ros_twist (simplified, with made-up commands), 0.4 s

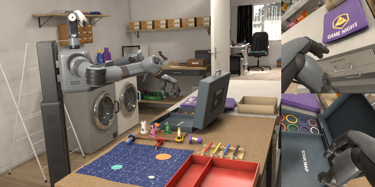R 562 -296 180, 0 -1 -100, 99 16 0, 34, tips 17 21 124, 26 72 125, 6 72 125, -13 40 67. L 563 293 183, 1 1 -100, -99 17 0, 96, tips 17 13 122, 29 -106 123, 6 -107 124, -13 -40 67. Base. Camera 193 -1983 546, 12 97 -19, 99 -13 -5

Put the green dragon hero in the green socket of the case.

right_twist: {linear: {x: -0.001, y: -0.003, z: -0.001}, angular: {x: 0.00, y: 0.00, z: 0.00}}
right_gripper: {position: 0.034}
right_thumb: {thumb_x: 0.000, thumb_y: 0.000, thumb_z: 0.000}
right_index: {index_x: 0.000, index_y: 0.000, index_z: 0.000}
right_middle: {middle_x: 0.000, middle_y: 0.000, middle_z: 0.000}
right_ring: {ring_x: 0.000, ring_y: 0.000, ring_z: 0.000}
left_twist: {linear: {x: 0.000, y: 0.000, z: 0.000}, angular: {x: 0.00, y: 0.00, z: 0.00}}
left_gripper: {position: 0.096}
left_thumb: {thumb_x: 0.000, thumb_y: 0.000, thumb_z: 0.000}
left_index: {index_x: 0.000, index_y: 0.000, index_z: 0.000}
left_middle: {middle_x: 0.000, middle_y: 0.000, middle_z: 0.000}
left_ring: {ring_x: 0.000, ring_y: 0.000, ring_z: 0.000}
cmd_vel: {linear: {x: 0.006, y: 0.000}, angular: {z: -0.156}}
